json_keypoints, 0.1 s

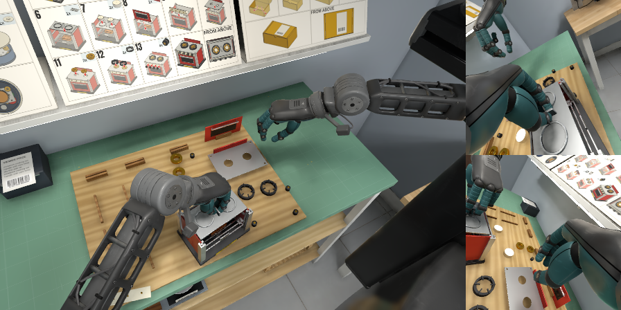R 471 -192 212, 18 20 -96, 62 74 27, 15, tips 15 32 125, 24 62 125, 7 62 125, -10 40 66. L 390 19 148, -2 -12 -99, -15 98 -11, 0, tips 15 -37 124, 23 -51 125, 6 -53 125, -11 -43 56. Base. Camera 113 222 798, 48 -39 -79, -55 -83 9
{"right": {"points": [449.3, -215.6, 327.7, 459.9, -204.6, 207.4, 481.4, -178.9, 216.7], "thumb": [14.8, 32.1, 124.7], "index": [24.2, 61.6, 125.4], "middle": [6.7, 62.0, 125.3], "ring": [-9.9, 40.2, 65.8]}, "left": {"points": [392.8, 32.9, 267.4, 388.6, 28.8, 147.1, 391.7, 9.2, 149.3], "thumb": [15.1, -37.5, 123.5], "index": [23.4, -50.9, 124.6], "middle": [5.9, -52.7, 125.3], "ring": [-10.7, -42.9, 55.6]}, "base": [0.0, 0.0, 0.000]}

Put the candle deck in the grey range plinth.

{"right": {"points": [449.4, -215.6, 327.6, 459.8, -204.7, 207.2, 481.7, -178.7, 216.6], "thumb": [14.6, 32.2, 124.6], "index": [24.2, 61.7, 125.4], "middle": [6.7, 62.1, 125.3], "ring": [-9.9, 40.2, 65.9]}, "left": {"points": [392.0, 34.4, 266.7, 388.5, 29.5, 146.4, 392.1, 10.0, 148.8], "thumb": [18.2, -50.7, 119.3], "index": [21.4, -42.5, 121.0], "middle": [5.8, -47.3, 122.6], "ring": [-10.7, -42.7, 55.7]}, "base": [0.0, 0.1, 0.000]}
